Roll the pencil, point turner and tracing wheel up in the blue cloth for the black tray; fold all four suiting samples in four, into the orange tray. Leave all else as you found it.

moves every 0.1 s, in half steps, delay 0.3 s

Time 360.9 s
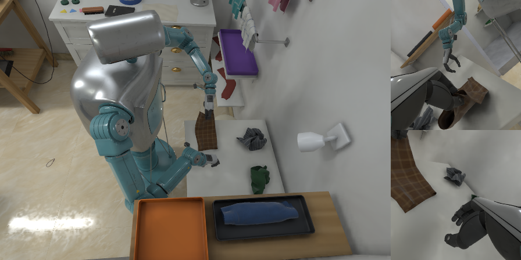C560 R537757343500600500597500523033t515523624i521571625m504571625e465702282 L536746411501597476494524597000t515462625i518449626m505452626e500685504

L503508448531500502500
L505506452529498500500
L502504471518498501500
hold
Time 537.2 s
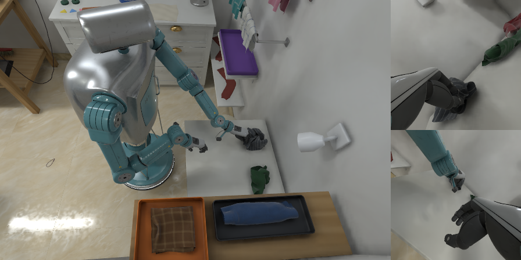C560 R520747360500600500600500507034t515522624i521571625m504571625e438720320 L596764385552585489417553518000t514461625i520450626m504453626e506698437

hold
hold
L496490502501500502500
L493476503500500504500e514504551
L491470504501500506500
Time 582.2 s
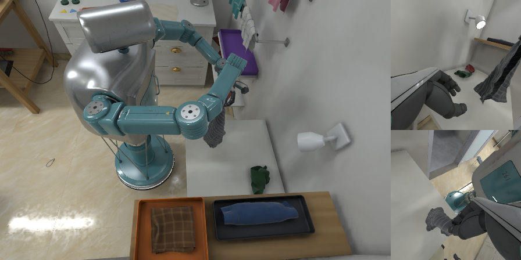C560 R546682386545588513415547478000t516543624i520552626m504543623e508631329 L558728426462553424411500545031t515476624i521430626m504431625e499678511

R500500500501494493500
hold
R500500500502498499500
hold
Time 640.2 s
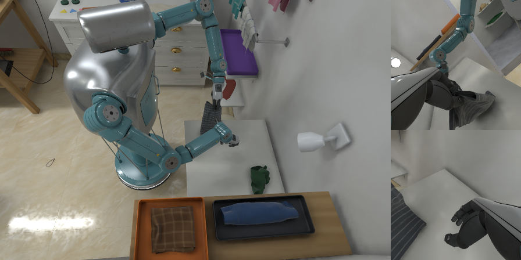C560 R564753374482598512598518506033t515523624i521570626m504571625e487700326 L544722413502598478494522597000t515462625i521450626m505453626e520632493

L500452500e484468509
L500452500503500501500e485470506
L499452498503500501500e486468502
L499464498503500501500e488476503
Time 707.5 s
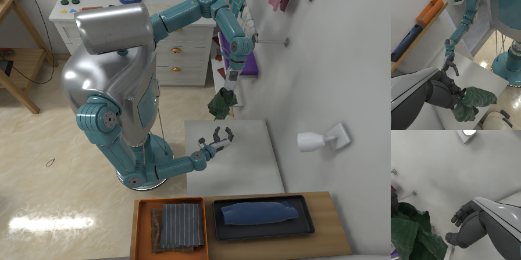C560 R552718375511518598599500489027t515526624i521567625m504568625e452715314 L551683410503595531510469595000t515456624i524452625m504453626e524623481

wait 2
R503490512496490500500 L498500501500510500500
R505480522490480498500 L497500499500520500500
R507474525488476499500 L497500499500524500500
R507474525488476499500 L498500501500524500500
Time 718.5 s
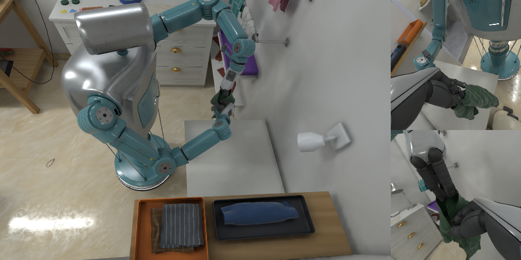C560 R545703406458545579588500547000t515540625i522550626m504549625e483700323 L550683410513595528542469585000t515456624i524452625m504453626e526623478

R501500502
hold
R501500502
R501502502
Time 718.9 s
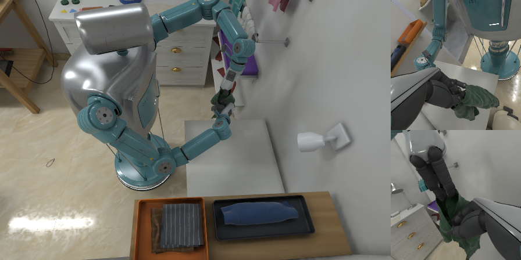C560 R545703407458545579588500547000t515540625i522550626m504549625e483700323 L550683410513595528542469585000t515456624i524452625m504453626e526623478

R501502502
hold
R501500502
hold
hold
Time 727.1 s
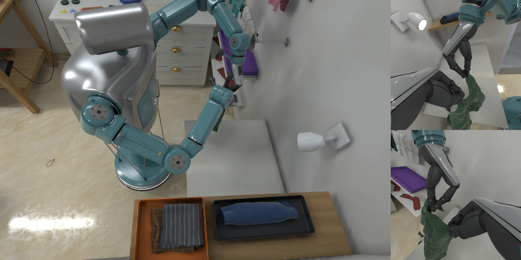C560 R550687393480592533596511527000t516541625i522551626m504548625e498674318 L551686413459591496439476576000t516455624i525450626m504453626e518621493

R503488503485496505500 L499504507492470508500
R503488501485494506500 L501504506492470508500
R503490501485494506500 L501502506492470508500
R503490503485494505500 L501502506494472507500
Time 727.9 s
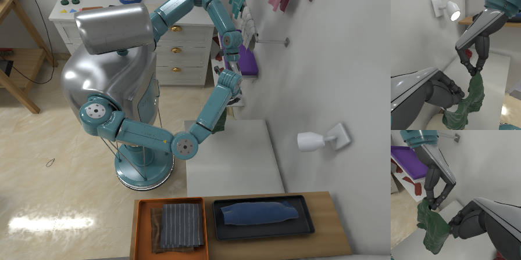C560 R551683393471595511592524531000t516541625i522551626m504548624e504661327 L551687414457585469416474547000t516455624i525450626m504454625e512619500

hold
hold
hold
hold
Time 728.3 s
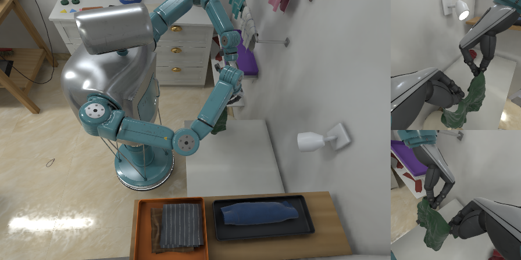C560 R551682393471595508591525531000t516541625i522551626m504548624e504661327 L551687414458584465413474542000t516455624i525450626m504454625e512619500

hold
hold
hold
hold
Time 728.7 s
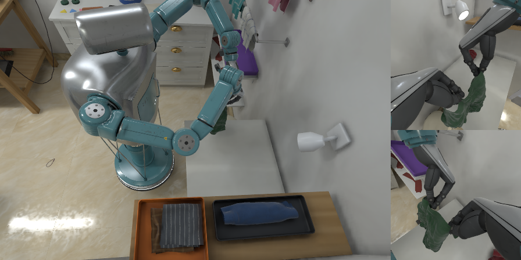C560 R551682393471595508592525531000t516541625i522551626m504548624e504661327 L551687414458584465413474543000t516455624i525450626m504454625e512619500

hold
hold
hold
hold
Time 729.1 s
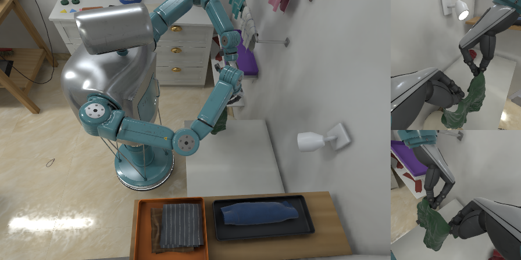C560 R551682393471595508592525531000t516541625i522551626m504548624e504661327 L551687414458584465413474543000t516455624i525450626m504454625e512619500

hold
R500500500498496501500 L500500504t501485494i495512495
R500500500496494502500 L501500506498500501500t501492496i496507497m501500498
R500500500496492502500 L501500506496500502500t500507500i498495500m500488500
R500500500496490502500 L501498506496498502500t500516501i500486501m500484501
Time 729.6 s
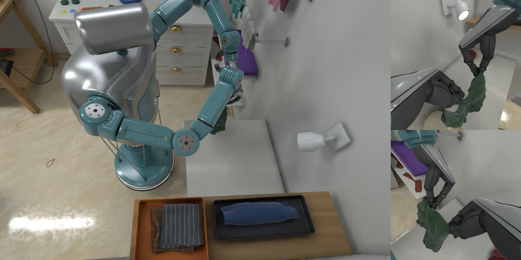C560 R551682393470595508591526532000t516541625i522551626m504548624e504661327 L551687415458584465413474543000t515455624i524450626m504454625e512619500

R499500498496490500500 L501498508t501518501i499481500m500486500
R499500498496490500500 L500498509496498502500t500514501i499487499m500489500
R499500498494482501500 L502496514493498503500t500506500i499495499
R499500498491474500500e502482505 L503494521491496504500t500501500i500501500m500497500
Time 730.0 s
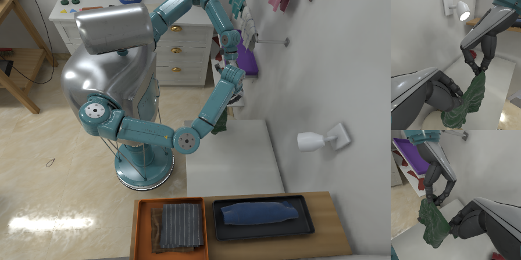C560 R551682392469595503589527537000t515541625i522551626m504548624e505659328 L551686416457582463413474543014t515467624i522438626m504439626e511620502

R497498499488468499500e503472503 L502494525491494504500
R497498499489468500500e503468501 L501494526490494507500i500501500
R497500499491468500500e504464500 L502496525490496507500
R497500499491468500500 L504494524489496505500
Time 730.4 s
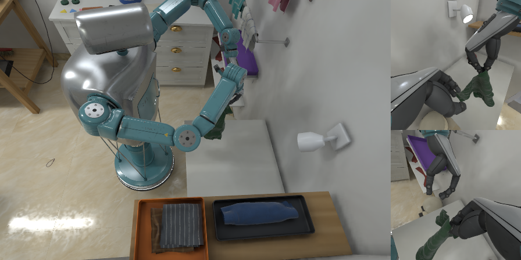C560 R551682392470595492581530550000t515541625i522551626m504548625e505656329 L552685420456579457413475542024t515473624i521433626m504433625e508623507

R497500497489468500500e502468505 L504494524491494504500
R495500498489466500500e502464505 L502494525491494504500
R497498499493466499500e502468504 L502498519493496503500
R497500499496466500500e499476503 L501504513495498502500
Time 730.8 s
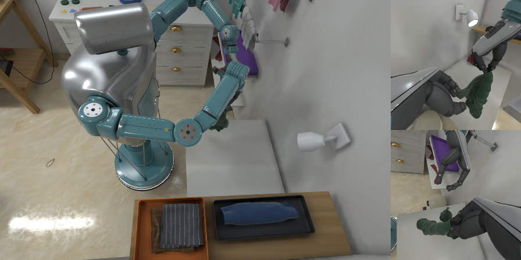C560 R550682391474594478567534566000t515541625i522551626m504548625e506649330 L552684425455574450412474540024t515473624i521434625m504433625e504628512

R497500499497464499500e498480501 L501508508496500502500
R497500499498464501500e499478503 L501508508496500502500
R497500499496464502500e498478505 L501508508496498502500
R497500499496466500500e498478505 L503508507496498502500
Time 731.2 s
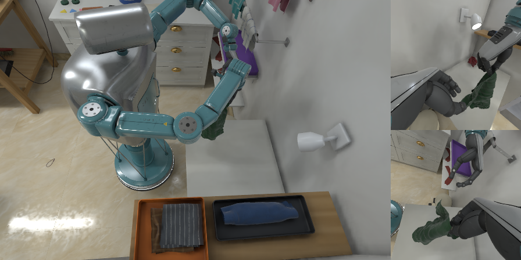C560 R550682390481593468549537579000t515541625i522551626m504548625e506644331 L552684428455571446412474540024t515473624i521434625m504433625e502631515

R495500498497466499500e500480504 L501508508
R495500498498464501500e497480503 L501508508496500502500
R497500497498464501500 L501506508
R497500497496464502500e497484508 L502508510496498502500
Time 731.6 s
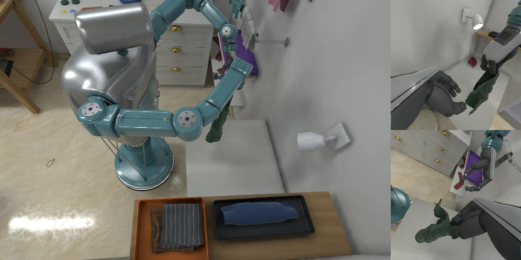C560 R549682390490592462527539588000t515542624i522551626m504548625e505639332 L553686429454569443412474540024t515473624i521434625m504433625e501633516

R497500497496466502500 L500508511
R497498497497466499500 L500508509496498502500
R495500498497464499500 L501508508
R497500497496464500500 L501508508496500502500
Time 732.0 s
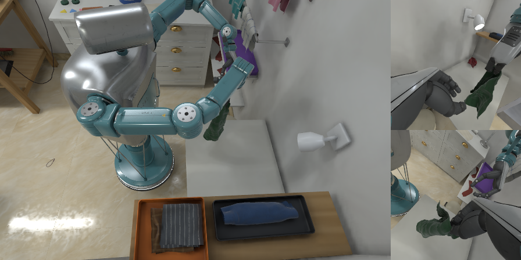C560 R549682389501591459500541591000t514542624i522550626m504549625e505636333 L553687432454567441412474540024t515473624i521434625m504433625e500635517

R497500497496464502500 L501506508496500502500
R495500498496464502500 L502508510
R495502498496466502500 L501508508496498502500
R497500497497466499500 L500508509
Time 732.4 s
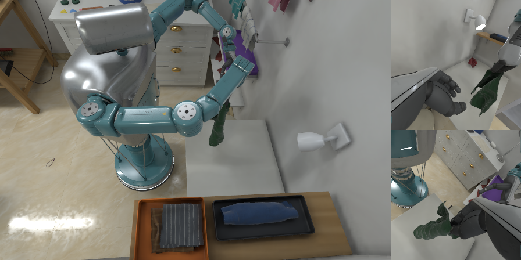C560 R549682388512590459476543587000t514542624i522550626m504549625e505637335 L553689433454565439412474540024t515473624i521434625m504433625e500637518

R497500497497464499500e500494504 L500506509496500502500
R496500495496464500500 L501508508496500502500e496502502
R496500495497466499500 L502508505e500498500
R497500497499466498500e499492498 L502506505498498501500
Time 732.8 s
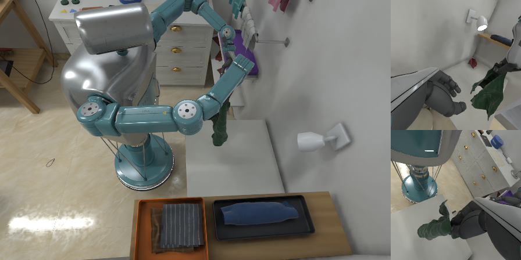C560 R548682388522589461458545579000t514542624i522550626m504549625e505637337 L553690435454563438412474540024t515473624i521434625m504433625e499638518

R497500497499464498500e496486495 L500508504
R497500497499464498500 L500508504499500503500
R497500497499464498500 L502506504496500502500
R496502495499464498500 L502508504
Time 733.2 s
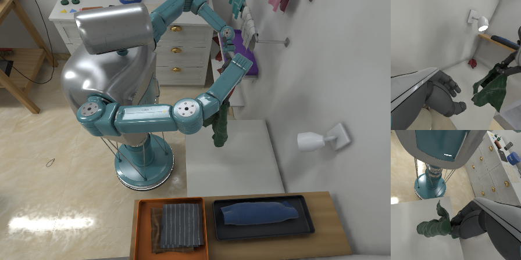C560 R548682387532589467439546565000t514542624i522550626m504549625e505635337 L553692436454561436412474539024t515473624i521434625m504433625e498639519

R496500495499466498500 L502508504
R497500497499466498500 L502508504498500501500
R497500497499464498500 L502506504
R497502497499464498500e499496494 L502508504498498501500
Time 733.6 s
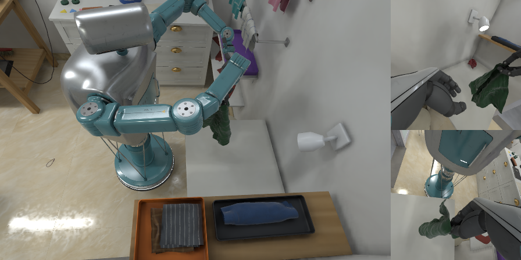C560 R547682387541588476425548547000t514542624i522550626m504550625e505635335 L554693437453560435412474540024t515473624i521434625m504433625e499639519

R498500495498464496500 L500508504498498501500
R498500495498466496500 L500508504
R498500496499466498500 L502506504498500501500e504498498
R497502497499464498500 L502506504496500502500e504496498
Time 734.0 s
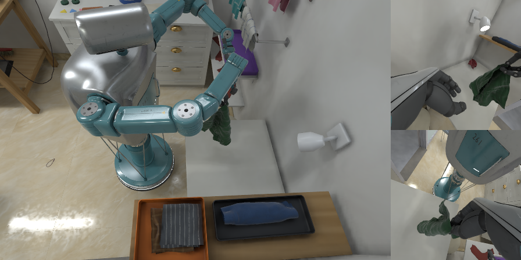C560 R547682386548587487417549525000t513542624i522550626m504550625e505635334 L554695437453559434412474539024t515473624i521434625m504433625e498640519

R498500496499464498500 L502508504e502496499
R498500495499464498500 L500508504
R498500495499466498500 L502506504498500501500
R498500496499466498500 L502508504
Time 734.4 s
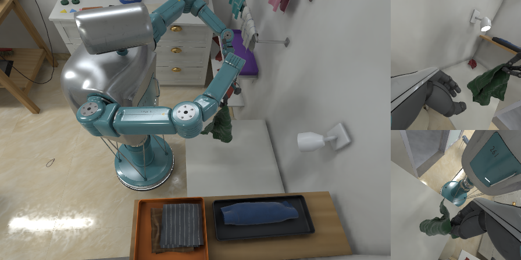C560 R547682386551586500414551503000t513542624i522550625m504550625e505635332 L554696438453557433412474540024t515473624i521434625m504433625e499640519

R498500496498464496500 L502508504498498501500
R498500496498466496500 L500506504498498501500
R499500498499480498500 L499504503
R500500500500492500500
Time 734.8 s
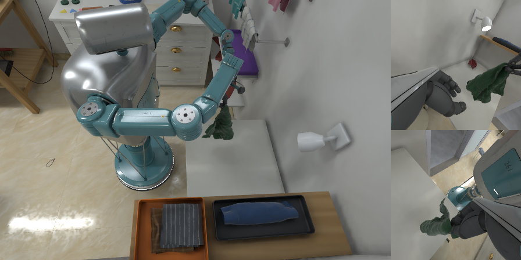C560 R546682386551585512417553480000t513543624i522549625m504550625e505635330 L555698439453556432412474540024t515473624i521434625m504433625e499641519

hold
hold
hold
hold
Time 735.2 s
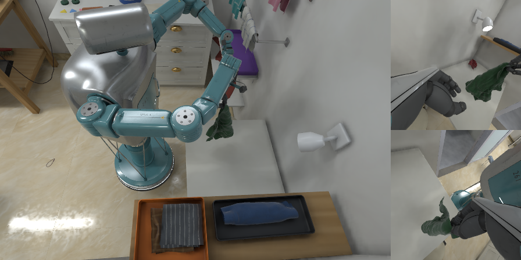C560 R546682386550585517420553472000t513543624i522549625m504550625e505635329 L554698439453556431412474539024t515473624i521434625m504433625e499641519

hold
hold
hold
hold
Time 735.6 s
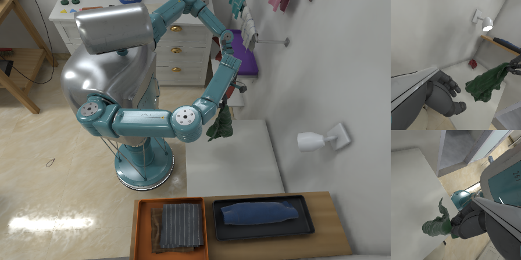C560 R546682386550585517420553472000t513543624i522549625m504550625e505635329 L554698439453556431412474539024t515473624i521434625m504433625e499641519

hold
R500500500500516500500e499492503
R500500500500530500500
R501500502500538500500
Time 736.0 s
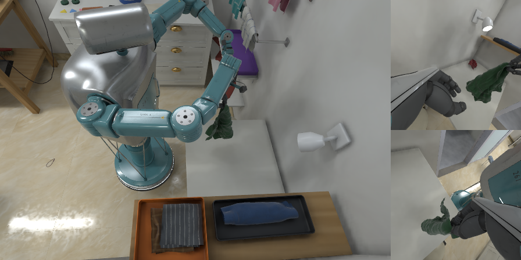C560 R546682386550585517420553472000t513543624i522549625m504550625e505635329 L554698439453556431412474539024t515473624i521434625m504433625e499641519

R503502501500538500500
R503500501500538500500
R503500501500538500500
R503500501500536500500
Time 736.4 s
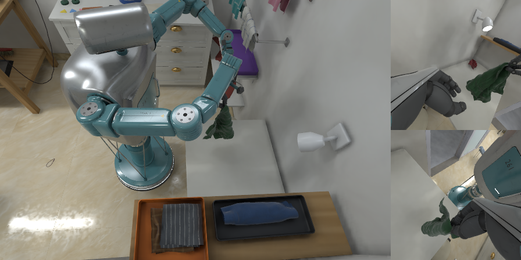C560 R546682385553585504416553493000t513542624i522550625m504550625e505635330 L554698439453556431412474539024t515473624i521434625m504433625e499641519

R503500501500536500500
R503500501500538500500e498492505
R503500501500538500500
R502500499500538500500t503518493
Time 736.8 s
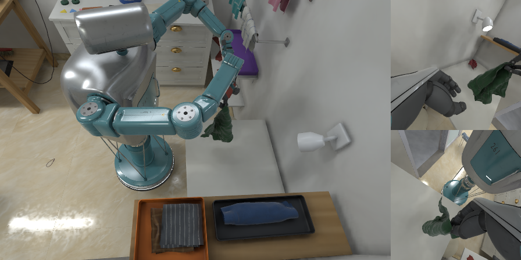C560 R547682385552585490417553516000t514542624i522550625m504550625e505635332 L554698439453556431412474539024t515473624i521434625m504433625e499641519

R503500501500536500500
R504500500500536500500
R503500501500538500500
R503500501502538499500
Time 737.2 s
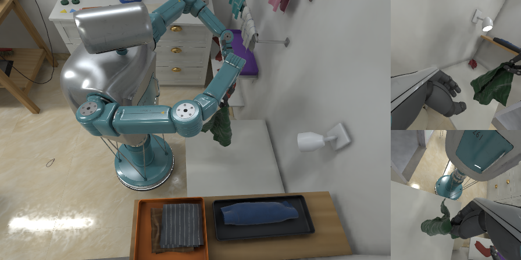C560 R547682384546585474426553541000t514542624i522550626m504550625e505634333 L554698439453556431412474539024t515473624i521434625m504433625e499641519

R504500500502536499500
R504500498500536500500
R504500500500538500500e500494504
R504500500500538500500
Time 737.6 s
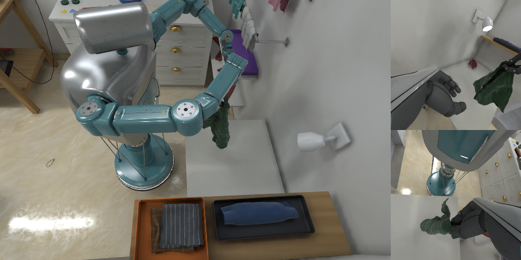C560 R548682384539585464438553558000t514542624i522550626m504550625e505634334 L554698439453556431412474539024t515473624i521434625m504433625e499641519

R504498498500538500500
R504498498500536500500
R506500499500536500500
R506500499500536500500
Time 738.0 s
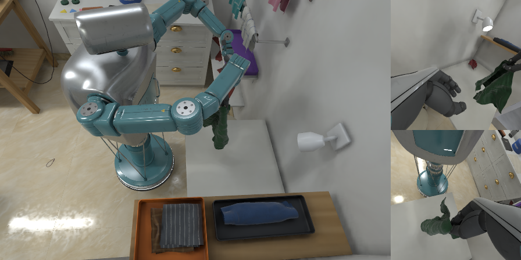C560 R548682384527585455456553572000t514542624i522550626m504550625e505633335 L555698439453556431412474539024t515473624i521434625m504433625e499641519

R505500498500536500500
R505500498500536500500e499492503
R505500498500538500500
R504500498500538500500
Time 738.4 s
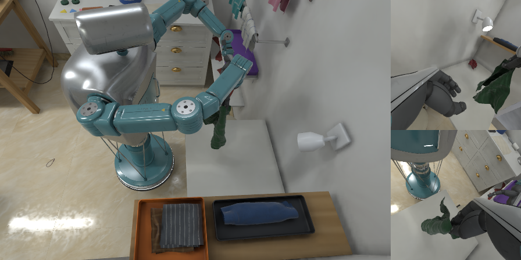C560 R549682383514585449476553581000t514542625i522550626m504549625e505633336 L554698439453556431412474539024t515473624i521434625m504433625e499641519

R505500498500536500500
R505500498500536500500
R505500498500536500500
R505500496499538498500
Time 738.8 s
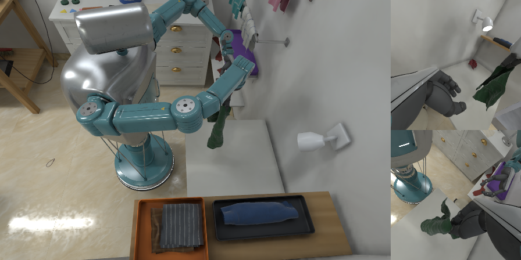C560 R549682382498585447502553585000t514542625i522550626m504549625e505632336 L554698439453556431412474539024t515473624i521434625m504433625e499641519

R505500496499538498500
R505500496500536500500
R507500495502536499500e501492497
R507500495502536499500
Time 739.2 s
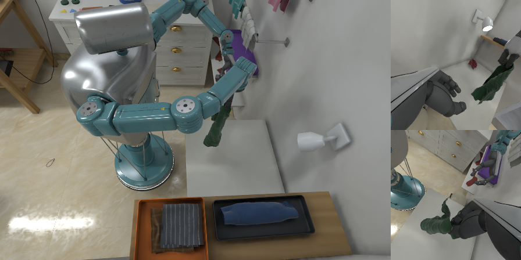C560 R550682382486585449523553582000t515541625i522550626m504549625e505632336 L554698439453556431412474539024t515473624i521434625m504433625e499641519

R505498496500536500500
R505500496500538500500
R505500496500538500500
R504500494500536500500e503512492
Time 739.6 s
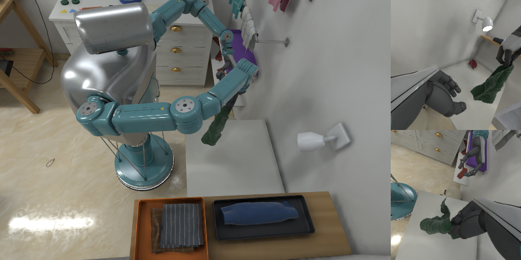C560 R550682381473585455543553573000t515541625i522550626m504549625e504631335 L554698439453556431412474539024t515473624i521434625m504433625e499641519

R504500494500534500500
R503502497500522500500
hold
hold
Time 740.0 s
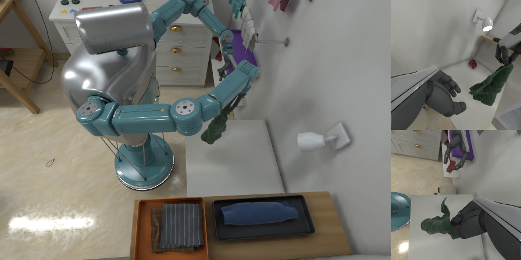C560 R551682380462585464561553559000t515541625i522550626m504549625e505633333 L554698439453556431412474539024t515473624i521434625m504433625e499641519

hold
hold
hold
hold
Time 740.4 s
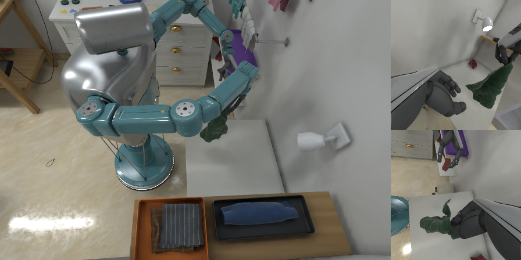C560 R551682380460585465563553557000t515541625i522550626m504549625e505633333 L554698439453556431412474539024t515473624i521434625m504433625e499641519

hold
hold
hold
hold
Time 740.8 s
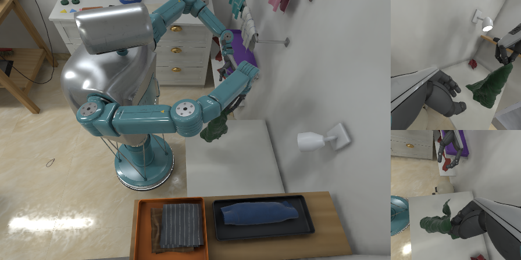C560 R551682380461585465563553557000t515541625i522550626m504549625e505633333 L554698439453556431412474539024t515473624i521434625m504433625e499641519

hold
hold
hold
hold
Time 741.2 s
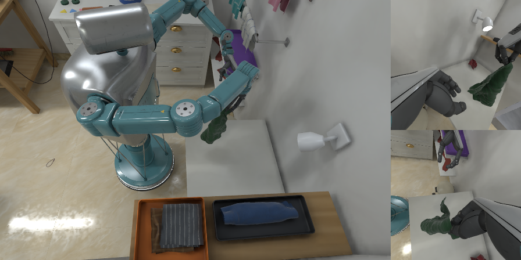C560 R551682380461585465563553557000t515541625i522550626m504549625e505633333 L554698439453556431412474539024t515473624i521434625m504433625e499641519

hold
hold
hold
hold
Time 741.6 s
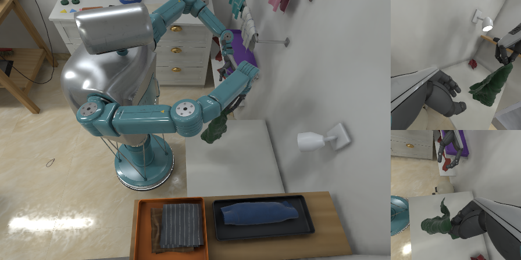C560 R551682380461585465563553557000t515541625i522550626m504549625e505633333 L554698439453556431412474539024t515473624i521434625m504433625e499641519

hold
hold
hold
hold
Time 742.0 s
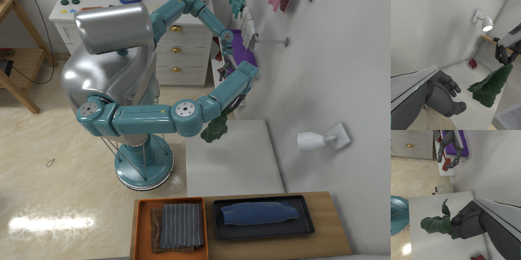C560 R551682380461585465563553557000t515541625i522550626m504549625e505633333 L554698439453556431412474539024t515473624i521434625m504433625e499641519

hold
hold
hold
hold
